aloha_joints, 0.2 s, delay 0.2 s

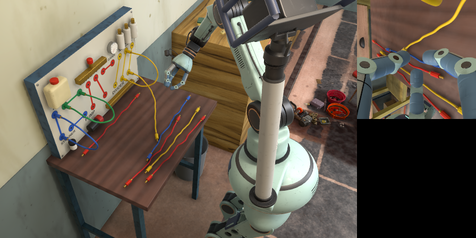R joints 39 38 97 -128 -74 -132, 452 -154 978, 24 73 -65, -39 -54 -75, 20, tips 0 -18 147, 16 8 146, -15 9 147. Torso joints 289. Base. Camera -132 911 1948, 32 -64 -70, -89 -45 1
[0.687, 0.659, 1.698, -2.229, -1.287, -2.298, 0.14, 0.000, -0.018, 0.147, 0.016, 0.008, 0.146, -0.015, 0.009, 0.147, 0.289, 0.000, 0.000, 0.000]

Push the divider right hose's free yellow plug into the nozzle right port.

[0.504, 0.638, 1.688, -2.420, -1.292, -2.485, 0.14, 0.000, -0.018, 0.147, 0.016, 0.008, 0.146, -0.015, 0.009, 0.147, 0.289, 0.000, 0.000, 0.000]
